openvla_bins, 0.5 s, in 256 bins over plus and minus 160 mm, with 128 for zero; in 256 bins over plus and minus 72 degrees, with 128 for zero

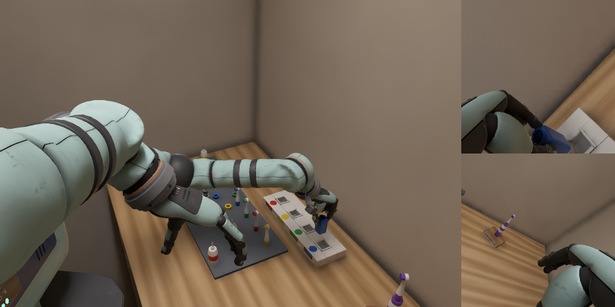R -38 132 501, 1 84 54, 99 4 -9, 81, tips 13 -10 103, 18 89 104, 3 90 105. L 240 174 967, 2 84 54, -90 24 -35, 10, tips 13 -24 104, 13 -55 105, 5 -38 53. Base. Camera 1586, -2 -84 -54

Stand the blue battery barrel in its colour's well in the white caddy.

128 128 128 128 128 128 255 128 128 128 128 128 128 128 128 128 136 147 134 128 129 129 0 128 128 128 128 128 128 128 128 128 128 128 128
